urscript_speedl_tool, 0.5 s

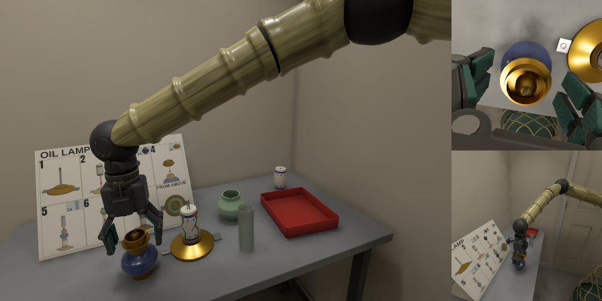R -222 328 401, -1 100 1, 97 1 25, 87. Base. Camera 422, -2 30 95, 100 5 0

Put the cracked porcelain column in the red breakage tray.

speedl(in_tool([0.045, 0.106, -0.134, 0.00, 0.00, 0.00]), a=5)
rq_move(92)
set_base([0.000, 0.000, 0.000])
